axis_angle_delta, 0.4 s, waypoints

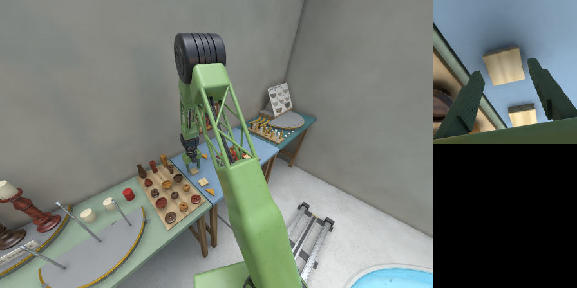R 722 180 29, 0 0 -100, 36 -93 0, 61. Base. Head -12 36. Camera 26 176 721, 79 -17 -58, -21 -98 0

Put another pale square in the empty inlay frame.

position: -0.1 0.0 -1.3; rotation: 0.48 -0.04 0.87 0.1
base: 0.0 0.0 0.0
head: 0.2 0.0
